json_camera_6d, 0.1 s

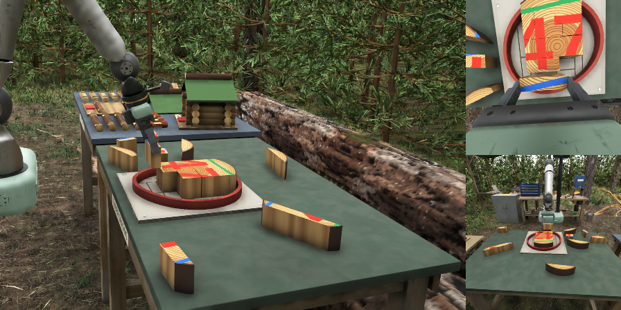R -226 -31 1363, 25 89 37, 35 27 -89, 90. Base. Camera 497, 4 -96 -28
{"arm": {"position": [-0.226, -0.031, 1.363], "rotation": [0.902, -0.353, 0.249, 0.354, 0.275, -0.894], "gripper": 0.090}, "base": [0.000, 0.000, 0.000]}

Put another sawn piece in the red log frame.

{"arm": {"position": [-0.227, -0.022, 1.366], "rotation": [0.902, -0.353, 0.248, 0.353, 0.275, -0.894], "gripper": 0.080}, "base": [0.000, 0.000, 0.000]}
